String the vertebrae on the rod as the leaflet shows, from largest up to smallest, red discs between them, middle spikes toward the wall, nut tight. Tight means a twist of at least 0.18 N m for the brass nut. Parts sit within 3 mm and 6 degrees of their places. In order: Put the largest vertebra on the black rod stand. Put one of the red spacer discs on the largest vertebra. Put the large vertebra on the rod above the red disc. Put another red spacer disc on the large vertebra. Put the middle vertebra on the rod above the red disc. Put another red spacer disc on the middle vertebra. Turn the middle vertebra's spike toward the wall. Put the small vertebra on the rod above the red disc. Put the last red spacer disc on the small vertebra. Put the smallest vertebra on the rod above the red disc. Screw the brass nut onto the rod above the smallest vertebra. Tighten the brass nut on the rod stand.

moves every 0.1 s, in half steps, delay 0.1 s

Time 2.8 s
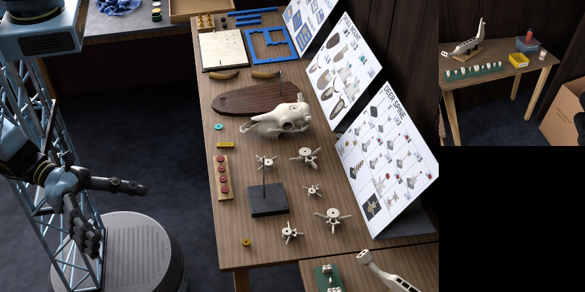C542 R427703423585530456457489410152t500408676i530590678m500590678r470590678e362566446

hold
Ri500503499r500503499
Ri500513494r500513494
Ri500520490r500520490
Ri500528482r500528482
Ri500522485r500522485
Ri500515489r500515489
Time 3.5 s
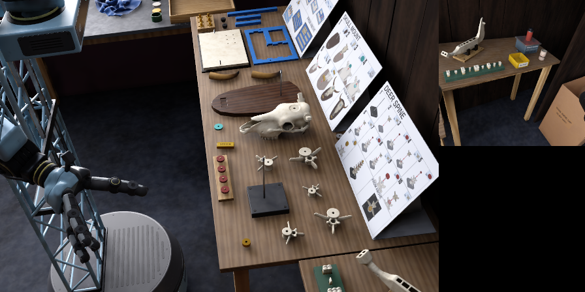C542 R426703423585530456457489410152t500407676i530617663m500590678r470617663e362566446

Ri500507494r500507494
hold
Rt500496498i500503497m500498500r500502498
Rt500494496i500506494r500497502
Rt500501500i500506494m500481506r500489508
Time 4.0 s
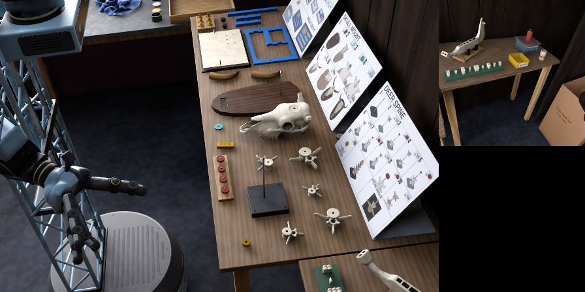C542 R426703423585530456457489410152t500406675i530622660m500589678r470621660e362566446

Rt500515506i500505495m500481505r500492506
Rt500518507i500505495m500481505r500488509
Rt500516506m500488502r500483510
Rt500511503m500491501r500483509
Rt500508502m500493500r500482509
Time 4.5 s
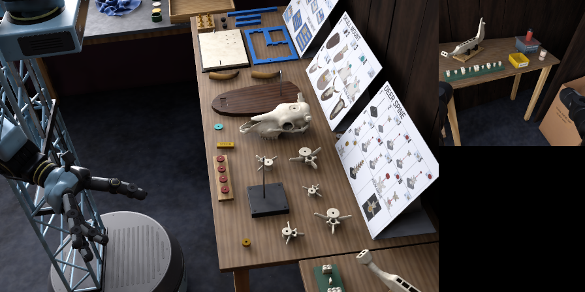C542 R426703423585530456457489410121t500421681i530624658m500566684r470596677e362566446

Rt500508501m500494499r500482508
Rt500508501m500494499r500481507
Rt500508500m500494499r500481506
Rt500508500m500494499r500481505
Rt500509500m500494499r500481504
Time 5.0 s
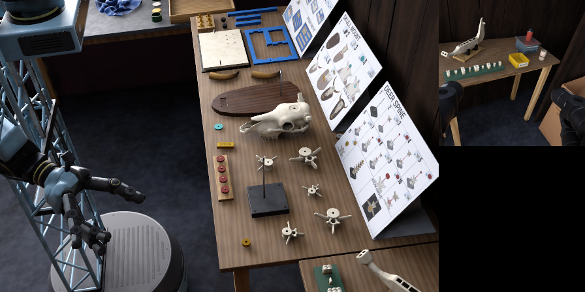C542 R426703423585530456457489410102t500431682i530624658m500557683r470572687e362566446

Rt500510500m500494499r500480503
Rt500510499m500494498r500480502 B495500500
Rt500508499m500494498r500480501 B481500500
Rt500507499m500494498r500480500 B466500500
Rt500507499m500494498r500480499 B457500500
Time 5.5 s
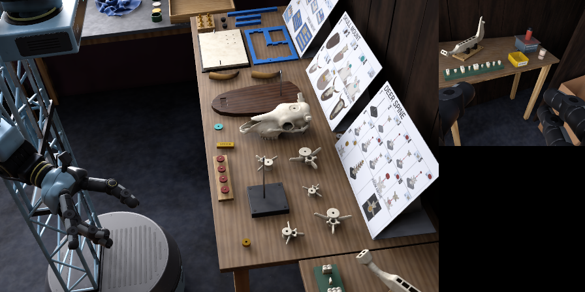C542 R423703423585530456457489410079t500445681i530624658m500547681r470543691e359566446

Rt500507498m500494498r500480498 B458500499
Rt500507498r500481497 B469500499
Rt500507498r500481496 B485500500
Rt500508497r500485496
Rt500508497r500489496
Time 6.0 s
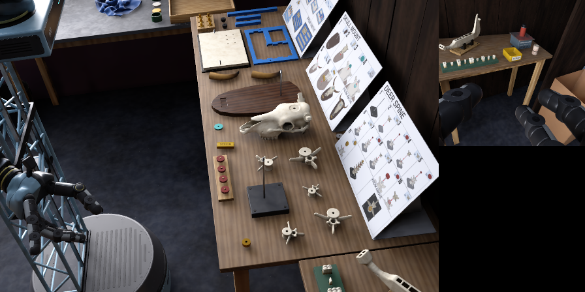C542 R406703420585530456457489410064t500454679i530624657m500541678r470514687e342566444

Rt500506497r500492497
Rr500493497
Rr500494497
Rr500495497
Rr500496497
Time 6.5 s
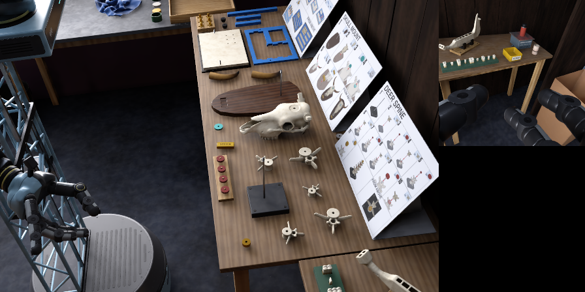C542 R407703421585530456457489410056t500461676i530624657m500541678r470500682e342566444

Rr500496497
Rr500496497
Rr500496497
Rr500496496
R504498498r500496496
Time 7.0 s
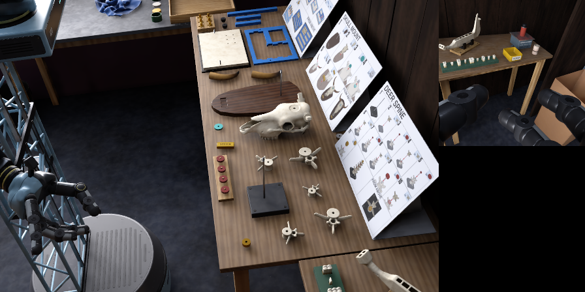C542 R407703421585530456457489410056t500461676i530624657m500541678r470495678e342566444

R510498498r500496496
R516496497497502499500r500496496
R522494495r500496496
R527492492497504499500r500496496
R534492492497504499500r500496496
